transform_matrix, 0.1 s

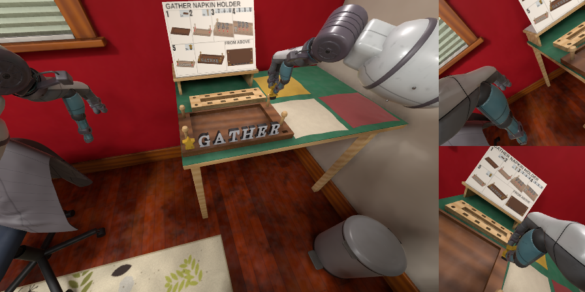R 764 -356 161, 19 -1 -98, 98 2 18, 10, tips 22 43 153, 29 73 155, 6 73 154. L 730 279 135, 0 0 -100, -100 0 0, 119, tips 22 14 152, 30 -130 154, 6 -130 154. Base. Camera 257 -18 458, 65 -15 -75, -23 -97 0
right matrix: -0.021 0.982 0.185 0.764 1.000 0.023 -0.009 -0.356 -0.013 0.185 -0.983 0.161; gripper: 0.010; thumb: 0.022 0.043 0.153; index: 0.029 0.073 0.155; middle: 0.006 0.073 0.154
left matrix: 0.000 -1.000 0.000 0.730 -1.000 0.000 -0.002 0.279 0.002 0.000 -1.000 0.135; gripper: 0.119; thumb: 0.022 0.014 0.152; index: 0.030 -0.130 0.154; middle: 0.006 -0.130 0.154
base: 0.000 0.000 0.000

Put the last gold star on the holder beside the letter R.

right matrix: -0.022 0.984 0.177 0.727 1.000 0.023 -0.006 -0.362 -0.010 0.177 -0.984 0.161; gripper: 0.000; thumb: 0.023 0.051 0.151; index: 0.030 0.069 0.153; middle: 0.006 0.071 0.153
left matrix: 0.000 -1.000 0.000 0.730 -1.000 0.000 -0.001 0.279 0.001 0.000 -1.000 0.135
